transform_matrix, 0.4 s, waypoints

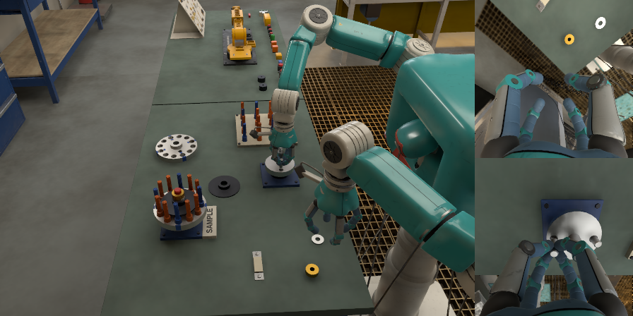R 455 -138 93, 0 0 -100, -71 -70 0, 6, tips 0 -10 123, 10 0 123, 0 9 123, -9 0 123. L 421 295 259, 1 0 -100, 0 -100 0, 45, tips 0 29 123, 29 0 123, 0 -29 123, -29 0 123. Base. Camera 627 847 890, -3 -78 -62, -100 5 -2
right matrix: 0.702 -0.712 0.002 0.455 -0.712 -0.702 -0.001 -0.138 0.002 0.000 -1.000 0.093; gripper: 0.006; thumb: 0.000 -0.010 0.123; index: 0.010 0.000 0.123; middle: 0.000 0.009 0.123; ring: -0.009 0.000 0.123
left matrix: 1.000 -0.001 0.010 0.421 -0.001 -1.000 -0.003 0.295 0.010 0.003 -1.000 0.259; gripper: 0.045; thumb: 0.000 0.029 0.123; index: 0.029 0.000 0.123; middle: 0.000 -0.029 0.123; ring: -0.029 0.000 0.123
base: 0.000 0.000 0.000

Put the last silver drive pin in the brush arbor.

right matrix: 0.702 -0.712 -0.002 0.455 -0.712 -0.702 0.000 -0.138 -0.001 0.001 -1.000 0.088; gripper: 0.000; thumb: 0.000 0.009 0.111; index: -0.015 0.000 0.104; middle: 0.000 -0.017 0.103; ring: 0.017 0.000 0.103
left matrix: 1.000 -0.001 0.010 0.421 -0.001 -1.000 -0.004 0.296 0.010 0.004 -1.000 0.259; thumb: 0.000 0.030 0.124; index: 0.029 0.000 0.124; middle: 0.000 -0.029 0.124; ring: -0.029 0.000 0.124
